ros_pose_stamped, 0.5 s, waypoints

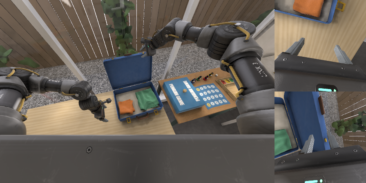R 746 -40 396, 41 50 -76, 79 22 57, 42. L 336 231 184, 3 -13 -99, -96 -28 1, 96. Base. Head 0 58. Camera 120 0 838, 53 0 -85, 0 -100 0
right_pose: {position: {x: 0.7461, y: -0.0402, z: 0.3961}, orientation: {x: 0.521, y: 0.781, z: 0.343, w: 0.031}}
right_gripper: {position: 0.0424}
left_pose: {position: {x: 0.3364, y: 0.2306, z: 0.1838}, orientation: {x: 0.798, y: -0.599, z: 0.052, w: 0.043}}
left_gripper: {position: 0.0961}
base: {forward: 0.0000, left: 0.0000, turn_left: 0.000}
head: {pan: -0.001, tilt: 1.013}

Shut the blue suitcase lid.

right_pose: {position: {x: 0.7558, y: -0.0296, z: 0.3852}, orientation: {x: 0.523, y: 0.780, z: 0.343, w: 0.031}}
left_pose: {position: {x: 0.3366, y: 0.2309, z: 0.1836}, orientation: {x: 0.798, y: -0.599, z: 0.052, w: 0.042}}
base: {forward: 0.0004, left: 0.0000, turn_left: -0.002}
